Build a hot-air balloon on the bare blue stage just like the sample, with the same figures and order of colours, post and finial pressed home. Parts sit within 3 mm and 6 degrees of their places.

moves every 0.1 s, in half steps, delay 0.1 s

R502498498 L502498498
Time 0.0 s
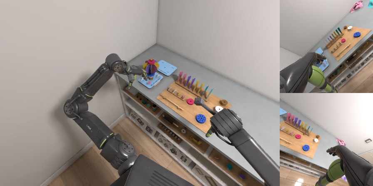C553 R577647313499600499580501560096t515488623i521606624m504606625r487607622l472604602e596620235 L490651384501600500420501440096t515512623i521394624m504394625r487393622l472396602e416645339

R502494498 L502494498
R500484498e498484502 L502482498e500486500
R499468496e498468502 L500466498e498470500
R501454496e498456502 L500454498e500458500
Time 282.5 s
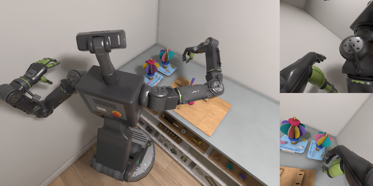C553 R578675453484598494451497587011t515533624i524559626m507560625r490541566l478539560e590649366 L379627384509571570460567438096t515512623i521394624m504394625r487393622l472396602e347677358

R547528417494470501500
R544532421494472501500e507496463
R537538430496474501500
R522548457496484501500
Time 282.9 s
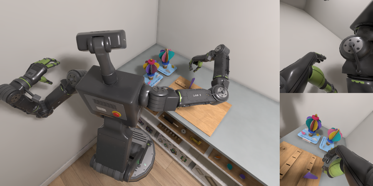C553 R589681435485598488433499574011t515533624i524559626m507560625r490541566l478539560e592649357 L379627384509571570460567438096t515512623i521394624m504394625r487393622l472396602e347677358

R508556485498494500500
R502552500
R500540502
R498522502
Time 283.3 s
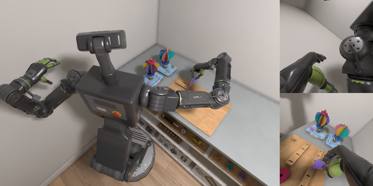C553 R592692429485598485428499569011t515533624i524559626m507560625r490541566l478539560e592652354 L379627384509571570460567438096t515512623i521394624m504394625r487393622l472396602e346677358

hold
hold
hold
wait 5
R498498502
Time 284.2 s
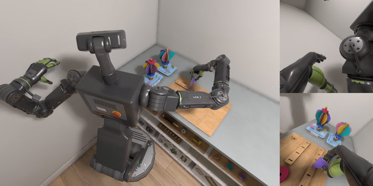C553 R592695429485598485428500569011t515533624i524559626m507560625r490541566l478539560e592653354 L379627384509571570460567438096t515512623i521394624m504394625r487393622l472396602e346677358

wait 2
R498500502
hold
Rt500505500i500494500m500495500
hold
Rt500505500i500493499m500495500
Rt500505500i500495499m500495500
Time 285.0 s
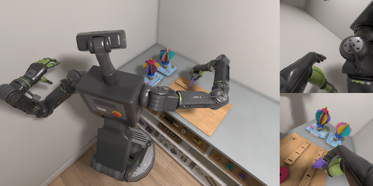C553 R592695429485598485428500569004t515537624i524555626m507556625r490541566l478539560e592653354 L379627384509571570460567438096t515512623i521394624m504394625r487393622l472396602e346677358

Rt500501499i500498499m500499499
Rt501503498i499498499r500500499l501500499
R500496500r500500498l501500498
R498478500t501504499m500499500
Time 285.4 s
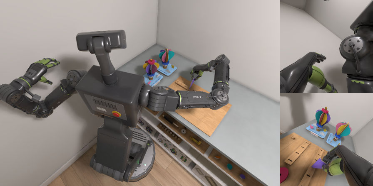C553 R592695429485598485428500569001t515538624i524553625m507554625r490541566l479539559e592653354 L379627384509571570460567438096t515512623i521394624m504394625r487393622l472396602e346677358

R498456502r499500498l500500498
R498434502
R497422505500502500500
R490434514500514500500
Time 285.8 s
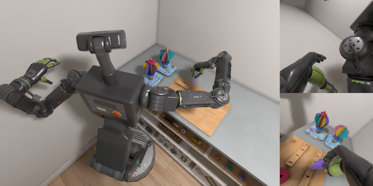C553 R591687429485598485428499569000t515538624i524553625m507555625r490540563l479539557e592651354 L379627384509571570460567438096t515512623i521394624m504394625r487393622l472396602e346677358

R483454526502528500500
R480474531502536500500
R480484531502536502500e504488481
R478490533504536501500
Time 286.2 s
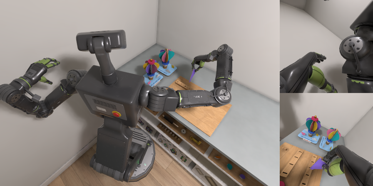C553 R588676434484598489441499581000t515538624i524553625m507555625r490540563l479539557e593648353 L379627384509571570460567438096t515512623i521394624m504394625r487393622l472396602e346677358

R478490533504536499500t500503500m499498499
R478492533502536500500
R478492533502536500500
R478490533504536499500
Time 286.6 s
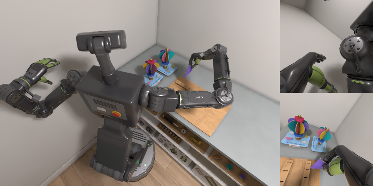C553 R584675441482598496465498593000t515538625i524553625m506554625r490540563l479539557e593646350 L379627384509571570460567438096t515512623i521394624m504394625r487393622l472396602e346677358

R478490533504536499500
R478490533504536499500
R478492533502536500500
R476492534502536500500
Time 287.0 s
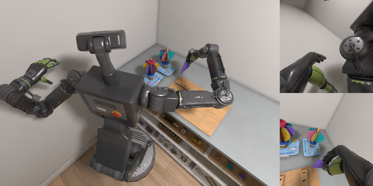C553 R579673448482598503491496599000t515538625i524553625m506554625r490540563l479539557e593646351 L379627384509571570460567438096t515512623i521394624m504394625r487393622l472396602e346677358

R476492534502536498500
R478490533502536498500
R476490534502536498500
R476490534502536498500
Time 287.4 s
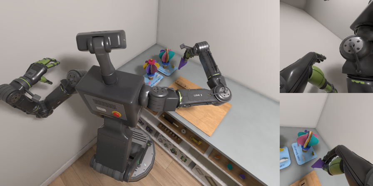C553 R574671455485599508518494598000t515538625i524553625m506554625r490540563l479539557e593646356 L379627384509571570460567438096t515512623i521394624m504394625r487393622l472396602e346677358

R476490534502536498500
R478492533502538498500
R478492533502538498500
R476492534502536498500
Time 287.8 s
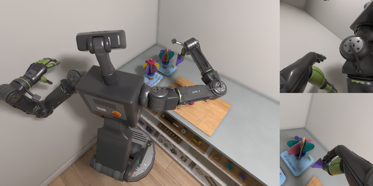C553 R570669462490599513544492590000t515538625i524553625m506554625r490540563l479539557e590647366 L379627384509571570460567438096t515512623i521394624m504394625r487393622l472396602e346677358

R473494538502534498500
R462504546502528498500e473496566
R454514549500520498500
R456520544
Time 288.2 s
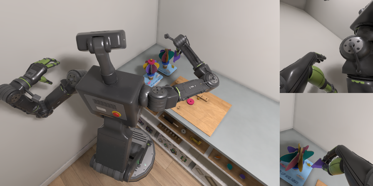C553 R563669471496599516564490576000t515538625i524553625m506554625r490540563l479539557e585647380 L379627384509571570460567438096t515512623i521394624m504394625r487393622l472396602e346677358

R462520535500502500500
R480512519
R495504505
hold
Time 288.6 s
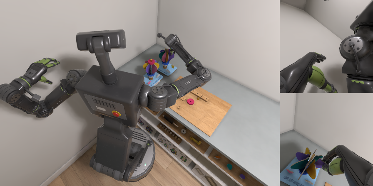C553 R555672478497599516567490573000t515538625i524553625m506554625r490540563l479539557e580648389 L379627384509571570460567437096t515512623i521394624m504394625r487393622l472396602e346677358

hold
hold
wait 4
R504500499
hold
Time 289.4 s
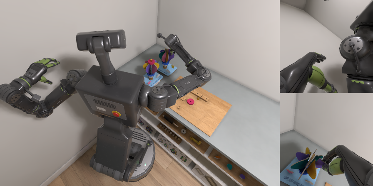C553 R555673478497599516567490574000t515538625i524553625m506554625r490540563l479539557e580648389 L379627384509571570460567438096t515512623i521394624m504394625r487393622l472396602e346677358

hold
hold
R499500504495504507500
R497502510487508512500
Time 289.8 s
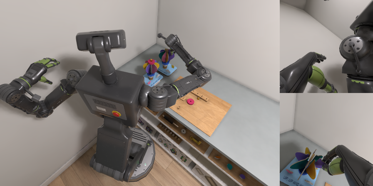C553 R556673478496599516567491573000t515538625i524553625m506554625r490540563l479539557e580648389 L379627384509571570460567438096t515512623i521394624m504394625r487393622l472396602e346677358

R496504513487508512500
R494504513491506509500
hold
R498500502
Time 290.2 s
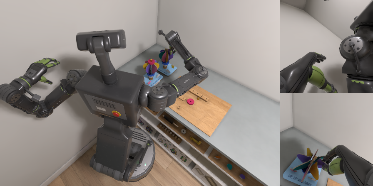C553 R554674481489599508571502570000t515538625i524553625m506554625r490540563l479539557e577647393 L379627384509571570460567437096t515512623i521394624m504394625r487393622l472396602e346677358

hold
hold
hold
R500500498
R500500498498502498500
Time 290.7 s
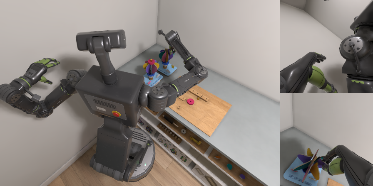C553 R554674481489599508571502570000t515538625i524553625m506554625r490540563l479539557e576647394 L379627384509571570460567438096t515512623i521394624m504394625r487393622l472396602e346677358

R500502500
R500502500
R502504498
hold
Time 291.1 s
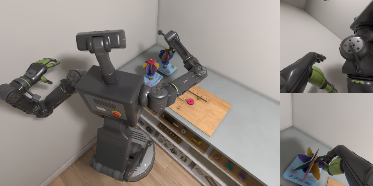C553 R554675480490599508572502569000t515538625i524553625m506554625r490540563l479539557e576647394 L379627384509571570460567438096t515512623i521394624m504394625r487393622l472396602e346677358

R502504500
R502506500
hold
hold
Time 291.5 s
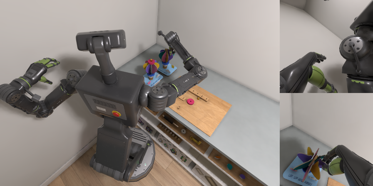C553 R554676480490599507572502569000t515538625i524553625m506554625r490540563l479539557e576648394 L379627384509571570460567438096t515512623i521394624m504394625r487393622l472396602e346677358

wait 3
R500508500
R500516502
R502512502
R502504500
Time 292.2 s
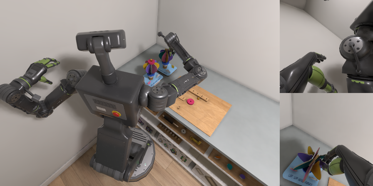C553 R554678481490599508572502569000t515538625i524553625m506554625r490540563l479539557e576649394 L379627384509571570460567438096t515512623i521394624m504394625r487393622l472396602e346677358

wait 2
Rt500502499
Rt500501500i500499500m500499500
Rt500499500i500501500m500501500
Rt500497500i500503500m500504500
Rt500495500i500506500m500506500
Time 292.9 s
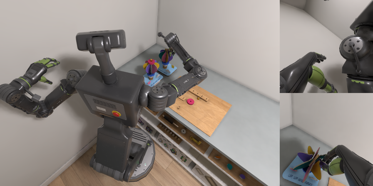C553 R554678481490599508572502569002t514537625i524553626m506555625r490540563l479539557e576649394 L379627384509571570460567438096t515512623i521394624m504394625r487393622l472396602e346677358

Ri500506500m500504500r500500501l500500501
Rt501498500r500500502l500500502
hold
Rr500500502
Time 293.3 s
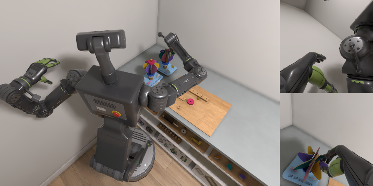C553 R554678481490599508572502569012t514533625i524560625m506560625r490540564l478539558e576649394 L379627384509571570460567438096t515512623i521394624m504394625r487393622l472396602e346677358

Rl501500501
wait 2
R504472497t500489500i500511500m500511500
R507448491t500477499i500521500m500522500
R513442476500496500500t500475499i500524500m500523500
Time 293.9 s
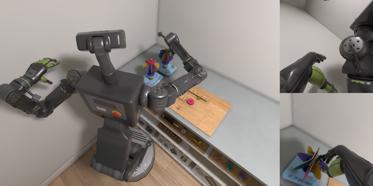C553 R554676480490599507572502569016t515531625i524563625m506562625r490540566l479539559e576649394 L379627384509571570460567438096t515512623i521394624m504394625r487393622l472396602e346677358

R518458455500494498500i500517500m500517500
R525492430498492498500e540496440
R529524413498492498500e549508415
R531540405497490496500
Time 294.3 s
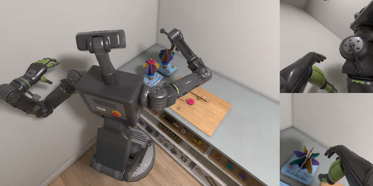C553 R558668471491599507569501572065t515507624i524587626m506587625r490540566l479539559e581645387 L379627384509571570460567437096t515512623i521394624m504394625r487393622l472396602e346677358

R531542405497490496500
R529544405496490499500
R527544405496488499500
R528542407497488496500
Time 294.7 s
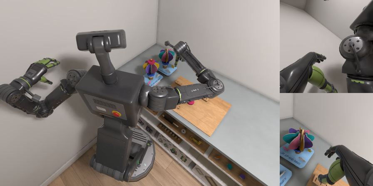C553 R565677451493600505564501577067t515506624i524587626m506587625r490540566l479539559e590648365 L379627384509571570460567438096t515512623i521394624m504394625r487393622l472396602e347677359

R528540407497490496500
R528542407497490496500
R530542407495490497500
R530542407495490497500
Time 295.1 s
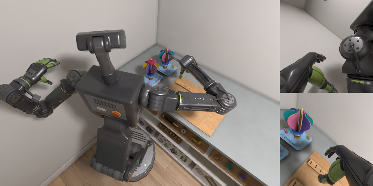C553 R571686430496600503557500582067t515506624i524587626m506587625r490540566l479539559e593645340 L379627384509571570460567438096t515512623i521394624m504394625r487393622l472396602e347677359

R528542407497490496500
R528542407497490496500
R528542409498488498500e457434407
R527548418500490498500
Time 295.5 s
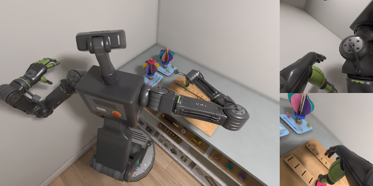C553 R578696409498600501551500586067t515506624i524587626m506587625r490540566l479539559e588631316 L379627383509571570460567438096t515512623i521394624m504394625r487393622l472396602e347677358

R523554430500492498500
R514558458
R506554485
R500534500
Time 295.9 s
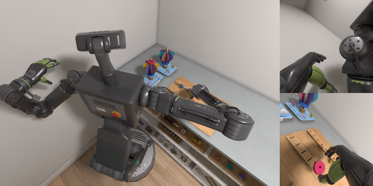C553 R583707394500600500546500589067t515506624i524587626m506587625r490540566l479539559e582623305 L379627383509571570460567438096t515512623i521394624m504394625r487393622l472396602e346677359

R500512502
R500500502500500498500
hold
hold
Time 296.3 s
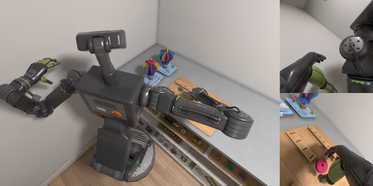C553 R583712394500600500546500589067t515506624i524587626m506587625r490540566l479539559e583625306 L379627384509571570460567438096t515512623i521394624m504394625r487393622l472396602e347677359

hold
hold
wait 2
R499498504
hold
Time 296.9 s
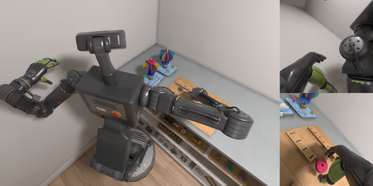C553 R583711394500600500546500589067t515506624i524587626m506587625r490540566l479539559e583625307 L379627383509571570460567438096t515512623i521394624m504394625r487393622l472396602e347677359

hold
hold
R502510502
R504520499
R502526500
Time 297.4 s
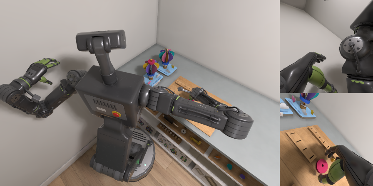C553 R583712394500600500546500589067t515506624i524587626m506587625r490540566l479539559e583625307 L379627383509571570460567438096t515512623i521394624m504394625r487393622l472396602e347677359

R500524502
R500514502
hold
hold
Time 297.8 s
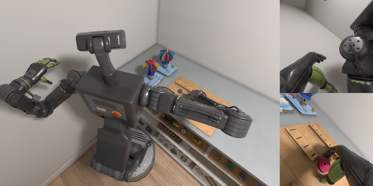C553 R583717394500600500546500589067t515506624i524587626m506587625r490540566l479539559e585627309 L379627383509571570460567438096t515512623i521394624m504394625r487393622l472396602e347677359

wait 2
Rt500507501i500496500m500495500
hold
Rt500506500i500496500m500495500
Ri500496500m500495500
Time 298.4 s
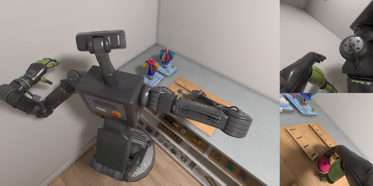C553 R583717394500600500546500589059t515510625i524584626m506584625r490540566l479539559e585627309 L379627383509571570460567438096t515512623i521394624m504394625r487393622l472396602e347677359

Rt500503500i500495500m500495500
Rt500504500i500495500m500495500
Ri500495500m500495500
Rt500504500i500495500m500495500
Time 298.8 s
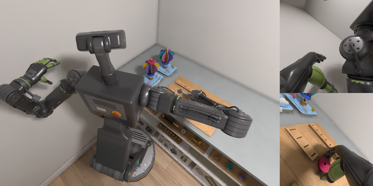C553 R583717394500600500546500589049t515514625i524579626m506578626r490540566l479539559e585627309 L379627383509571570460567438096t515512623i521394624m504394625r487393622l472396602e347677359

Rt500504500i500494500m500495500
Rt500499500i500497500m500500499
Rt500504499m500498499
Rt500510499i499497499m500496499r500500498l500500498
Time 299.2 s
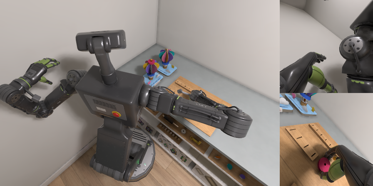C553 R583717394500600500546500589044t515515625i524575626m506574626r490540566l479539559e585627309 L379627383509571570460567438096t515512623i521394624m504394625r487393622l472396602e347677359

Rt501513498i499495499m500494499r500500497
Rl501500497
Rt501513498i499494499m500493498r500500497
Ri499493499r500500497l501501498
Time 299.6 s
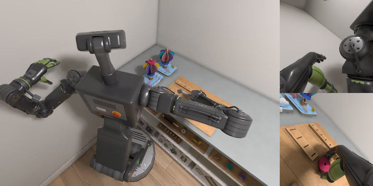C553 R583717393500600500546500589042t515517624i524575626m506574625r490540563l479539557e585627309 L379627383509571570460567438096t515512623i521394624m504394625r487393622l472396602e347677359

Rl500500498
Rr500500497l500500498
hold
Rr500501497l500501498
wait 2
R501486506r500501499l500501498
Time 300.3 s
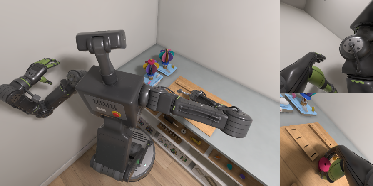C553 R583717394500600500546500589042t515517624i524574626m506574625r490541558l478541553e585627309 L379627383509571570460567438096t515512623i521394624m504394625r487393622l472396602e347677359

R499464510
R491448525498502500500
R483444555498506500500r500501499
R478446578500506500500
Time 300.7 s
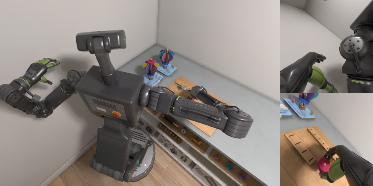C553 R582709397500600500547500588042t515517624i524574626m506574625r490542557l478542551e584626308 L379627383509571570460567438096t515512623i521394624m504394625r487393622l472396602e347677359

R478446588500508500500
R478446588500508500500
R476446588500508500500
R478446588500508500500
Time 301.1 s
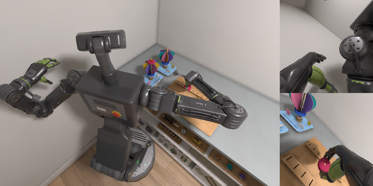C553 R577697416500600500552500586042t515517624i524574626m506574625r490542556l478542551e590636321 L379627384509571570460567438096t515512623i521394624m504394625r487393622l472396602e347677359

R478446588500508500500
R476446588500508500500e507532612
R476448588500508500500e501518611
R476448588500508498500
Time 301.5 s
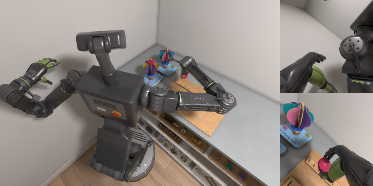C553 R572686434500600500557500582042t515517624i524574626m506574625r490542556l478542551e593646343 L379627383509571570460567438096t515512623i521394624m504394625r487393622l472396602e347677358

R477448586500508498500
R477446586500508500500
R477446586500508500500
R476448588500508500500
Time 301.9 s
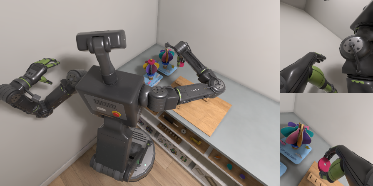C553 R566675453500600499562501579042t515517624i524574626m506574625r490542556l478542551e590647367 L379627384509571570460567438096t515512623i521394624m504394625r487393622l472396602e346677358

R476448588500508500500
R473454584500508498500
R466466579502506498500
R461482566502504500500
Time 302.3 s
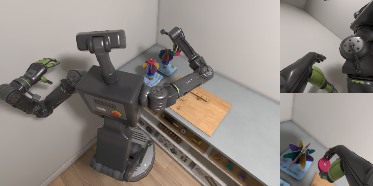C553 R560665472500600498566501575042t515517624i524574626m506574625r490542556l478542551e581642388 L379627384509571570460567438096t515512623i521394624m504394625r487393622l472396602e346677358

R461498552e462488548
R470504532
R485502512t500512498i500494499m500494499r499501500
hold
